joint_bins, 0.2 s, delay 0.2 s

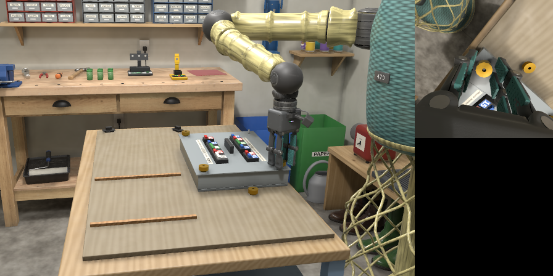R joints 90 36 74 133 -101 -78 -10, 478 -32 89, -1 0 -100, 95 30 -1, 35. Torso joints 746. Base. Camera 1054 1020 528, -30 -90 -31, -95 31 2

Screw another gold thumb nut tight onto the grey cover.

132 126 122 127 130 132 50 80 130 128 128 128
